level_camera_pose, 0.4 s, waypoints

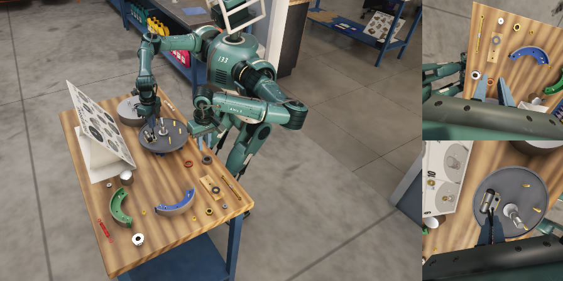R -254 809 1009, 1 100 0, 42 -1 91, 4. L -22 740 803, 0 100 1, -86 1 -51, 22. Base. Camera 947, 0 67 75, 100 -1 0
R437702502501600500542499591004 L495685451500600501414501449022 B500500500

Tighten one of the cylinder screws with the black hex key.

R436703502500600500599500515000
